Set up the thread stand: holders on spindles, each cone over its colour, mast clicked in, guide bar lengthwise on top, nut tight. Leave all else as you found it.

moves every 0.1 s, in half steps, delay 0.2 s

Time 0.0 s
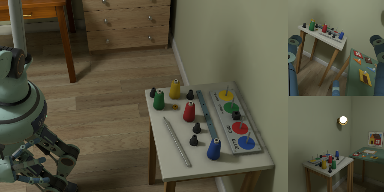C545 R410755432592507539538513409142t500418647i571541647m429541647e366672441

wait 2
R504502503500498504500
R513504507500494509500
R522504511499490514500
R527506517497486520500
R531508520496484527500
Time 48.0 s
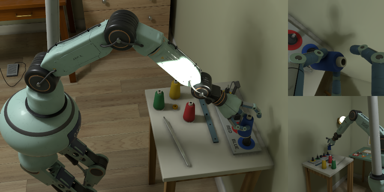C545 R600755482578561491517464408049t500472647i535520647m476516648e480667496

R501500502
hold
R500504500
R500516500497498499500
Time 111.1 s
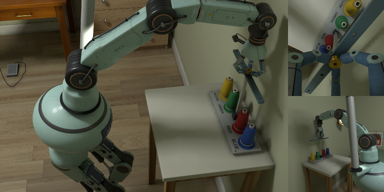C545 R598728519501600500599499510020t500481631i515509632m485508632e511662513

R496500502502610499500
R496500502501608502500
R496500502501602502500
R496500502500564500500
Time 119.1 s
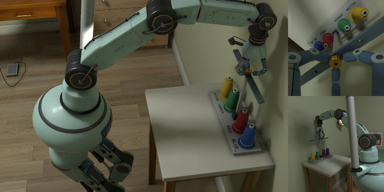C545 R598728519501600501582499557031t500476632i520512633m480512633e512662513

R501500502499384498500
R500500500499382498500
R500500500498382501500
R500500500498382501500
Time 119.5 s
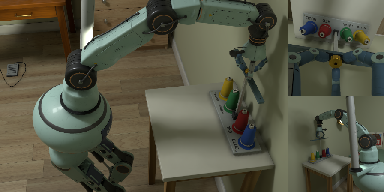C545 R598728519501600501510499600031t500476632i520512633m480512633e512662513

R500500500500384500500
R498500501500382500500
R498500501500382500500
R500500500500390500500
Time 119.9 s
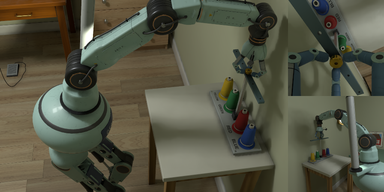C545 R598728519500600501430500571031t500476632i520512633m480512633e512662513

R500500500500430500500
R500500500500474500500
hold
hold
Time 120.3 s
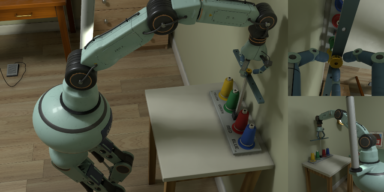C545 R598728519500600501401500516031t500476632i520512633m480512633e512662513

Rt500506500i496497500m504498500
hold
Ri496497500m504498500
R500500500500502500500t500499500i499500500m504497500
Rm504497500
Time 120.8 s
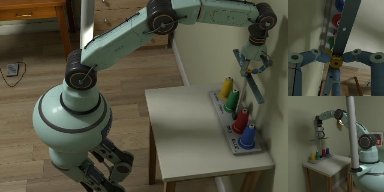C545 R598728519500600501401500515025t500480633i518510633m482510633e512662513

R500502500500510500500m502499500
R500502500500546500500t500502499i496498498m503499498
R500500500500586500500t500504498i493496496m504498496
R500500500500606500500i494497497m503498497
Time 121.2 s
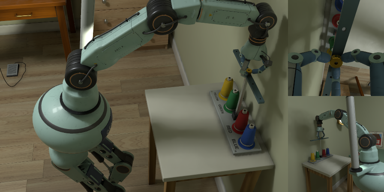C545 R598728519500600501402500519023t500479633i518510633m485508633e512662513

R502500499500610500500t500504498i494497497m504497497
R502500499500610500500t500504498i494497496m505496497
R500500500500610500500t500505497i493497495m506496496
R499498498500608500500i492496495m506495495
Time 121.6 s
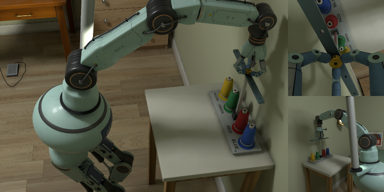C545 R598729519500600501438500578021t500480632i516509633m486509632e512662513

R499498498500608500500t500506497i491496495m507495495
R499498498500608500500
R500498500500610500500
R500498500500610500500
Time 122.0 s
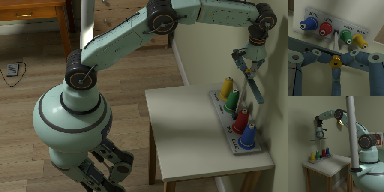C545 R598729519501600500515500599020t500481632i516509632m486509632e512662513

R497498499502610499500
R497498499502610499500
R498498501500610500500
R498498501500612500500
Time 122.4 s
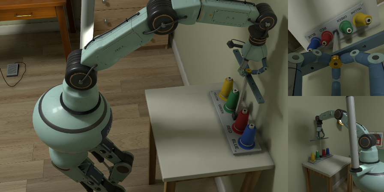C545 R598729519501600500582499558020t500481632i515509632m486509632e511662513

R498498501500610500500
R498498501500610500500
R498498501500610500500
R498498501500608500500
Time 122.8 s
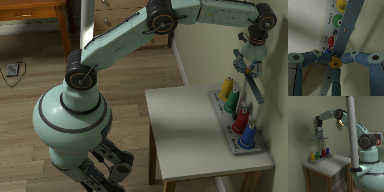C545 R598729518500600500598500479020t500481632i515510632m486509632e512662513

R498498501500604500500
R499498503499564498500
hold
R499498503502504499500
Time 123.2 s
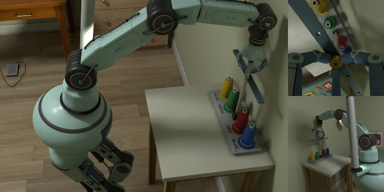C545 R598729518500600500554500416020t500482632i515510632m486509632e512662513

hold
hold
R498498501500498500500t500504497i494496496m506496496
R498498501500494500500t500501499i498499499m502498499
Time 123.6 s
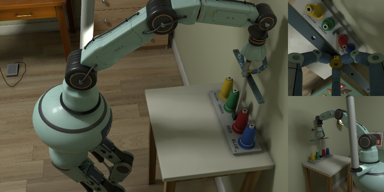C545 R598729518501600501544500410020t500482632i515510632m486509632e511662513

R499498503500482500500t500499500i501500500m499500500
R501498502500462500500t500497500i502501500m497502500
R500500500500430500500t500495500i504502499m496502499
R500502500499400498500
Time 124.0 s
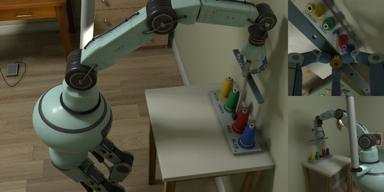C545 R598729518500600501549500413022t500481632i516511633m485509632e511662513

R500500500499386498500t500498500i502501500
R500500500498384501500i502500500m498501500
R502500499498382501500m499501501
R502500499500382500500t500500501m499501501
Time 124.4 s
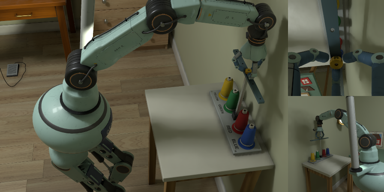C545 R598729519501600501593499462030t500476632i519512632m481511631e511662513

R500500500500382500500
R500500500500384500500
R501500502500382500500
R500500500500384500500i500500501
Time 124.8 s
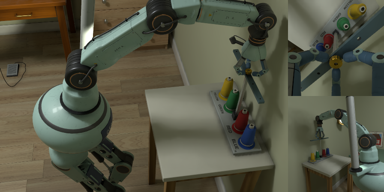C545 R598729518501600501593499537031t500476632i521512632m480512632e511662513

R500500500498382501500
R500500500497384499500
R499500503500384500500
R498500501500380500500
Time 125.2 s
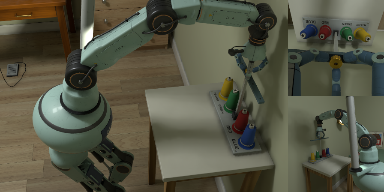C545 R598728519501600501520499598032t500476633i521512633m480512632e512662513

R500500500500382500500
R500500500500382500500
R500500500500382500500
R500500500500390500500
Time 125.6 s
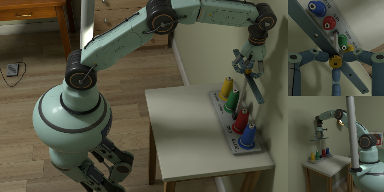C545 R598729519501600501438500579032t500476633i521512633m480512632e512662513

R500500500500432500500
R500500500500474500500
hold
hold
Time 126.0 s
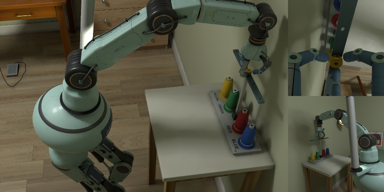C545 R598729519500600501401500517032t500476633i521512633m480512632e512662513

Rt500505500i495497500m504497501
R500502500
Rt500505500m504497500
Rt500504500i499499500m505497500
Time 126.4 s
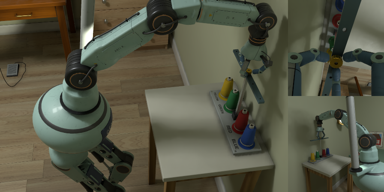C545 R598729519500600501401500516027t500479633i519511633m481511633e512662513

R498500501500502500500t500498499i500500499m505497499
R498500501500510500500t500500498i497498498m502499498
R500502500500546500500t500503497i493496496m504498496
R502500499500586500500t500506497i492496495m505497495
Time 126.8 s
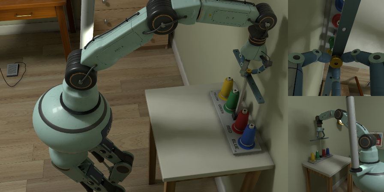C545 R598729519500600501401500517023t500480633i518510633m485509634e512662513

R502500499500606500500i492496496
R500500500500610500500i492496496m506496496
R500498500500608500500t500505497i491495495m507495495
R500498500500610500500t500506497
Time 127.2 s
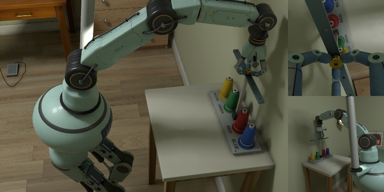C545 R598729519500600501430500572021t500481632i516509632m485509632e512662513

R500500500500612500500m508495495
R500498500500610500500
R499498498500608500500i492495495
R499500498500610500500
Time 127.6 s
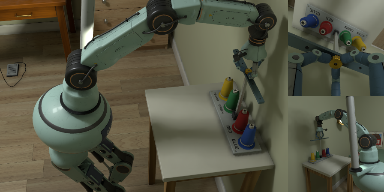C545 R598729519501600500504500600020t500481632i516509632m485508632e512662513

R499498498500608500500
R497498499500612500500
R498498501500610500500
R498498501502608499500
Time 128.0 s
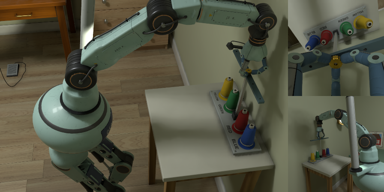C545 R598729519500600500576500565020t500481632i516509632m485508632e512662513

R498498501502608499500
R497498499500610500500
R498498501500610500500
R498498501500610500500
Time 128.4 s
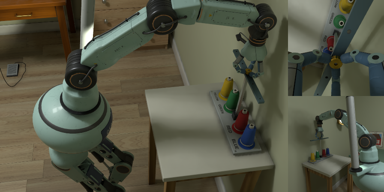C545 R598729518501600500599500489020t500482632i516509632m485508632e512662513

R498498501500608500500
R498498501500602500500
R498498501500564500500
hold
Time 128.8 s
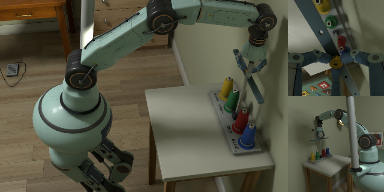C545 R598729518500600500561500421020t500482632i516509632m485508632e512662513

Ri492494495
hold
Rt500504498i494495496m506496496
Rt500501499i498498499m502499499
R498500501499496498500t500499500i501501500m499501500
R498500501499482498500t500497500i502502500m497502500
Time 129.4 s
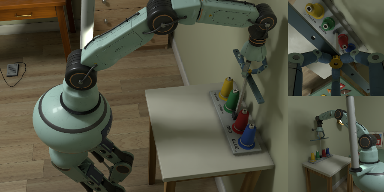C545 R598729518500600500545500411020t500482632i516509633m485508632e512662513

R498500501500464500500t500495500i504502500m496502500
R501500502500430500500t500496500
R502500499500400500500t500498500
R502500499500386500500m498501500
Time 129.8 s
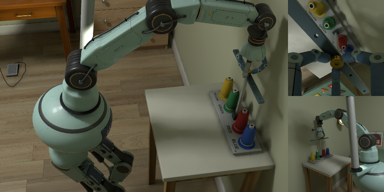C545 R598729519501600500556500417026t500478632i519511633m483510632e511662513

R502500499500384500500
R500500500498384501500
R500500500498382501500
R500500500500380500500
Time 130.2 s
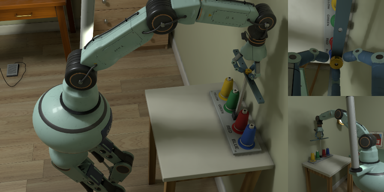C545 R598729518501600501599499483031t500476632i521512633m480511633e511662513

R502500499500384500500
R500500500500382500500
R501500502500382500500
R501500502500382500500
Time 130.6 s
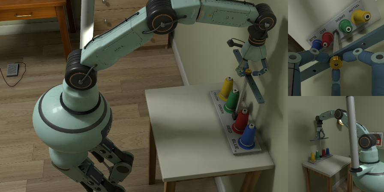C545 R598729518501600500576499565032t500476632i521512633m480512633e511662512

R500500500500382500500
R500500500500382500500
R498500501498382501500
R499500503497382499500
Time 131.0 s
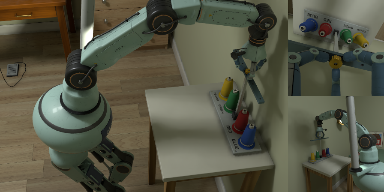C545 R598729519501600501499499600032t500476632i521512633m480512633e512662512

R501500502500382500500
R500500500500382500500
R499502498500390500500
R497500499500432500500
